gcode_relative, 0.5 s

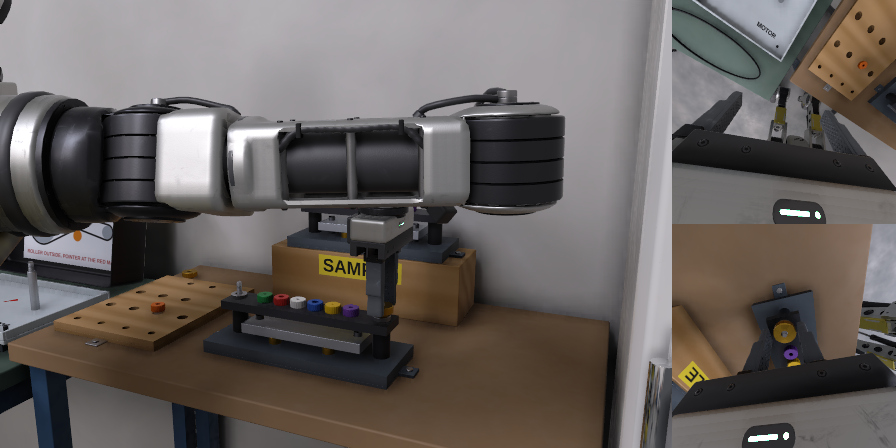R 298 -419 79, 0 0 -100, -94 34 0, 36. L 367 168 244, 0 0 -100, 0 -100 0, 110. Base. Camera -471 -427 347, 97 9 -21, 9 -100 0

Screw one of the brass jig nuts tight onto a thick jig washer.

T1 G91 G1 X0.1 Y-0.6 Z0.4 A-0.4 B0.1 C60.7 S36.0
